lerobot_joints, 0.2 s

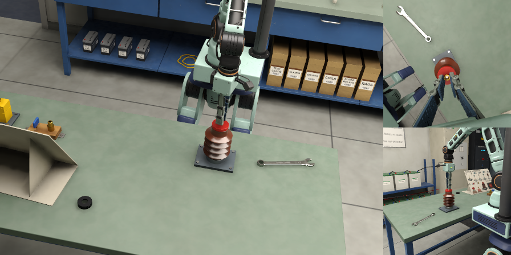R joints -21 15 -13 108 4 57 -74, 462 77 198, 1 0 -100, 99 -16 1, 17. Torso joints 371. Base. Camera 1736 218 1205, -75 -14 -64, -25 97 8
{"j1.pos": -21.3, "j2.pos": 14.5, "j3.pos": -13.1, "j4.pos": 108.1, "j5.pos": 4.0, "j6.pos": 57.0, "j7.pos": -74.1, "grip.pos": 12, "t1.pos": 371.1, "forward.pos": 0.0, "left.pos": 0.0, "turn_left.pos": 0.0}

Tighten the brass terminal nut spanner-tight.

{"j1.pos": -24.2, "j2.pos": 14.9, "j3.pos": -16.6, "j4.pos": 107.9, "j5.pos": 5.3, "j6.pos": 57.1, "j7.pos": -47.8, "grip.pos": 10, "t1.pos": 371.1, "forward.pos": 0.2, "left.pos": 0.0, "turn_left.pos": 0.0}
